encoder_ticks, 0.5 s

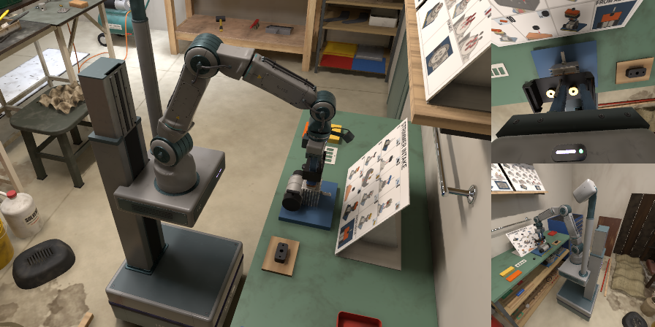R joints 10 18 16 99 -5 64 -170, 541 19 179, 0 0 -100, -4 -100 0, 26. Torso joints 384. Base. Camera 621 -967 987, -23 74 -63, 96 30 0
2164,2256,2225,3171,1986,2776,109,26,384,0,0,2048

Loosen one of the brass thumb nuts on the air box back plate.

2144,2236,2199,3173,2001,2791,273,25,384,0,0,2048
